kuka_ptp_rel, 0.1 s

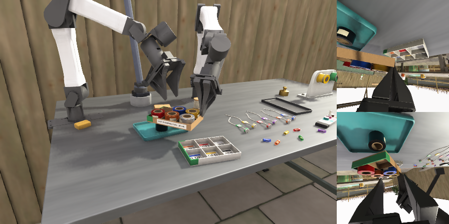R joints 59 -4 116 29 119 30, 304 -18 127, 70 22 -68, -32 95 -1, 55. L joints 32 10 109 20 72 -22, 415 39 90, 37 -59 -72, 86 51 3, 1. Camera 894 -368 335, -80 47 -37, 50 87 2

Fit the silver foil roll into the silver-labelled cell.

R: PTP_REL {A1 -0.50, A2 0.00, A3 0.00, A4 -2.38, A5 -2.61, A6 -3.59}
L: PTP_REL {A1 -2.43, A2 -2.42, A3 2.48, A4 2.14, A5 -3.44, A6 -4.75}
L: GRIP(0.0)
